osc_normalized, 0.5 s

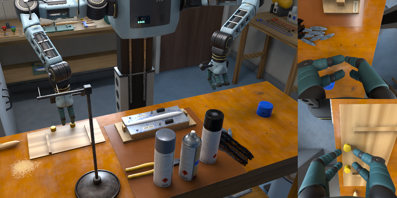R 302 -443 51, 0 0 -100, 100 1 0, 25, tips 19 -21 131, 19 21 131, -19 20 131, -19 -20 131. L 401 197 130, 0 0 -100, -100 0 0, 0, tips 1 0 132, 19 -13 106, -19 -13 105, -19 13 106. Base. Camera 1375 -523 824, -77 32 -55, 37 93 2

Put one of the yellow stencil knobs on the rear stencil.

[-0.002, 0.006, -0.147, -0.011, 0.000, 0.000, 0.44, 0.000, -0.013, 0.000, 0.000, 0.019, 0.000, 0.000, 0.020, -0.001, 0.000, -0.018, 0.004, 0.000, 0.000, 0.000, 0.000, 0.000, 0.000, 1.00, 0.000, 0.000, 0.000, 0.000, 0.000, 0.000, 0.000, 0.000, 0.000, 0.000, 0.000, 0.000, 0.000, 0.000, 0.000]
